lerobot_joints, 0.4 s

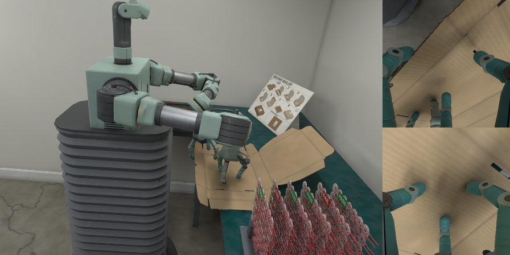R joints 88 18 -108 102 -122 86 57, 455 -42 16, 2 0 -100, -100 -6 -2, 68, tips 0 -43 145, 37 21 145, -37 18 145. L joints 79 28 -99 134 -155 112 147, 368 96 39, 22 2 -98, 24 97 7, 95, tips 0 53 147, 54 -28 146, -46 -26 146. Torso joints 339. Base. Camera 267 -1028 661, 2 91 -41, 100 1 7
{"right_j1.pos": 88.1, "right_j2.pos": 18.1, "right_j3.pos": -108.0, "right_j4.pos": 101.8, "right_j5.pos": -121.7, "right_j6.pos": 85.6, "right_j7.pos": 57.0, "right_grip.pos": 48, "right_thumb_x.pos": 0.0, "right_thumb_y.pos": -42.7, "right_thumb_z.pos": 145.3, "right_index_x.pos": 37.3, "right_index_y.pos": 20.6, "right_index_z.pos": 144.9, "right_middle_x.pos": -36.6, "right_middle_y.pos": 17.8, "right_middle_z.pos": 144.8, "left_j1.pos": 79.2, "left_j2.pos": 28.2, "left_j3.pos": -99.0, "left_j4.pos": 134.3, "left_j5.pos": -154.9, "left_j6.pos": 111.7, "left_j7.pos": 147.0, "left_grip.pos": 67, "left_thumb_x.pos": 0.0, "left_thumb_y.pos": 53.1, "left_thumb_z.pos": 146.9, "left_index_x.pos": 54.4, "left_index_y.pos": -27.6, "left_index_z.pos": 146.3, "left_middle_x.pos": -45.6, "left_middle_y.pos": -26.2, "left_middle_z.pos": 146.5, "t1.pos": 338.9, "forward.pos": 0.0, "left.pos": 0.0, "turn_left.pos": 0.0}

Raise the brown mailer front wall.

{"right_j1.pos": 87.1, "right_j2.pos": 18.1, "right_j3.pos": -108.5, "right_j4.pos": 101.9, "right_j5.pos": -122.9, "right_j6.pos": 84.7, "right_j7.pos": 57.9, "right_grip.pos": 51, "right_thumb_x.pos": 0.0, "right_thumb_y.pos": -42.8, "right_thumb_z.pos": 145.3, "right_index_x.pos": 36.7, "right_index_y.pos": 21.6, "right_index_z.pos": 146.5, "right_middle_x.pos": -39.6, "right_middle_y.pos": 25.3, "right_middle_z.pos": 146.8, "left_j1.pos": 78.3, "left_j2.pos": 30.0, "left_j3.pos": -91.0, "left_j4.pos": 118.0, "left_j5.pos": -138.6, "left_j6.pos": 110.8, "left_j7.pos": 139.9, "left_grip.pos": 54, "left_thumb_x.pos": 0.0, "left_thumb_y.pos": 53.2, "left_thumb_z.pos": 146.9, "left_index_x.pos": 34.3, "left_index_y.pos": -21.8, "left_index_z.pos": 145.4, "left_middle_x.pos": -45.6, "left_middle_y.pos": -26.3, "left_middle_z.pos": 147.1, "t1.pos": 338.7, "forward.pos": 0.1, "left.pos": 0.0, "turn_left.pos": 0.0}
